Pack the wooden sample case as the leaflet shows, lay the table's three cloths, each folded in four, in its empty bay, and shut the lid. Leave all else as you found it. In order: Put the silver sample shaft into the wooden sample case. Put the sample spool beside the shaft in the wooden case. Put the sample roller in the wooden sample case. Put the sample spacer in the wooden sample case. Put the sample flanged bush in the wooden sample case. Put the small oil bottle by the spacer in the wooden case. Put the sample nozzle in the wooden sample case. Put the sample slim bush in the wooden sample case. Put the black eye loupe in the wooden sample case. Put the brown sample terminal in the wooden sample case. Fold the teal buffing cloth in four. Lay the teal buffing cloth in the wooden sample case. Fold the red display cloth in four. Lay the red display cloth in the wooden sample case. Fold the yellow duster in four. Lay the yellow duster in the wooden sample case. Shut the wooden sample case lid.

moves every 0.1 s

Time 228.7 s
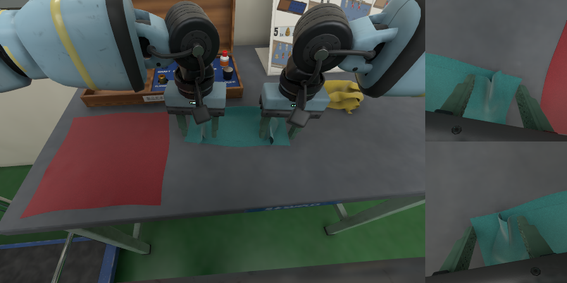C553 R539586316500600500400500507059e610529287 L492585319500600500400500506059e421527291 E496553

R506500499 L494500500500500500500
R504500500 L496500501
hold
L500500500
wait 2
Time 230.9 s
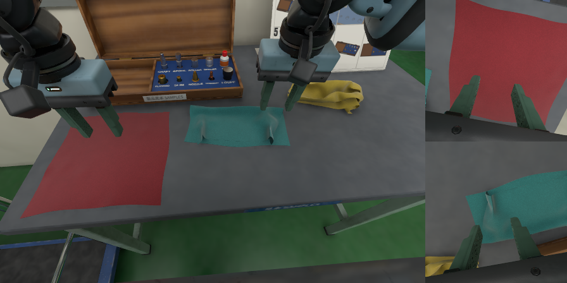C553 R535567321501600506400500507042e604520288 L449567304500600500400500496046e381521267 E496553

R495495505 L480497493
R496497503501500500500 L487498495
L494499498499499500500
hold
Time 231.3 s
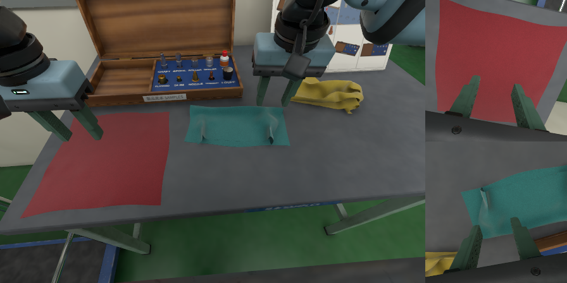C553 R533566322501600509400500507042e602519289 L441566301500600500400500495046e376522262 E496553

R500500500 L500500500
hold
R500500500500500500497 L500500500500500500497
R500501499 L504501502500501500500
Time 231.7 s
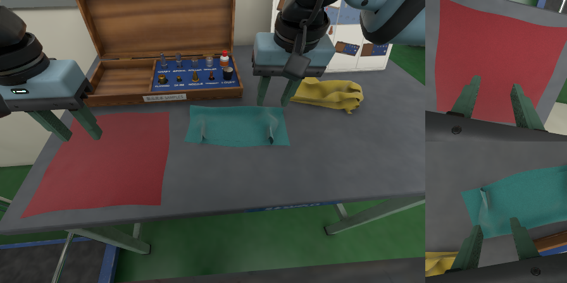C553 R533566322501600509400500507040e602519289 L441566301500600500400500494044e376522262 E496553

R501502498499500500500 L510502503
R502505497e501499499 L518502505500501500500
R503506496498500500497 L524503507500502500494
R503508495498500500500 L531504509e523494521
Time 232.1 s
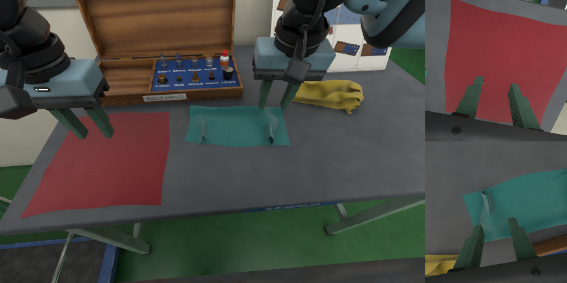C553 R533567321501600508400501506036e603519289 L447566303500600500400500496037e381521268 E496553

R504510494498500501500 L537505511501503500495e530492524
R504511493497500501500 L540505512501503500500
R504511493497500500495 L541506511500503500495
R503511493497500500500 L542505512500503500500
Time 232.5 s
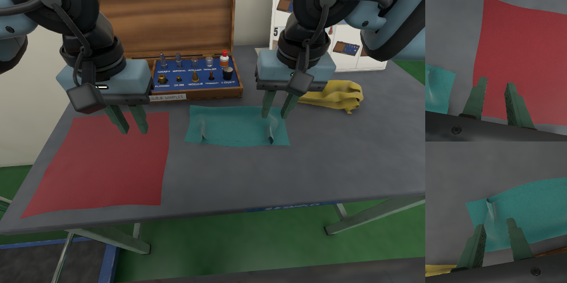C553 R535572318500600503400500506031e605522288 L465569308500600500400500500027e394519278 E496553

R503512494497500500500 L542505512500503500496
R503512495 L543506512500503500500
R503512496499500500500 L541507512501503500497e538500516
R502512498 L537511511501503499500e535501513
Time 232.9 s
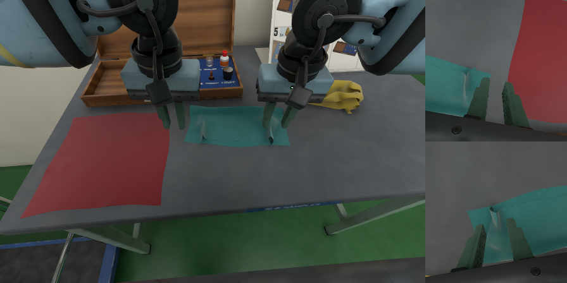C553 R536577316500600500400500507031e607524288 L483571313499600500400499505020e412520287 E496553

R500512499 L531516509
R499510500 L522521506500501500500
R500509500 L514522504
R500506500 L509518503
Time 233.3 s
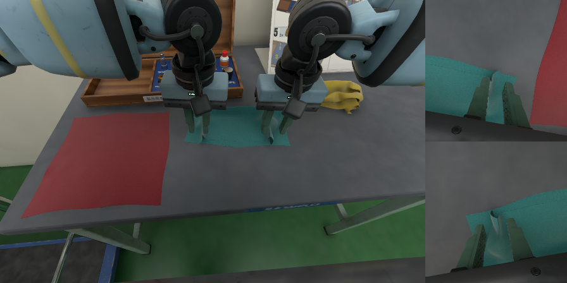C553 R536582316500600500400500506031e607527288 L493580316499600500400499507020e421524290 E496553

R500504500 L505512502
L502506501
L501502500
R500500500
hold
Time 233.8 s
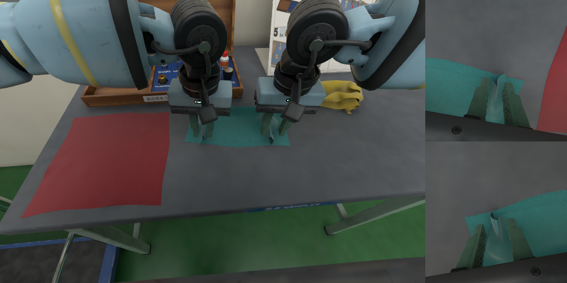C553 R536583316500600500400500506031e607527288 L495583317499600500400499507020e423526291 E496553

hold
R500502499 L500500500
R499505499 L500501500500500499497
R499508499 L501503500
R499510498 L501503500
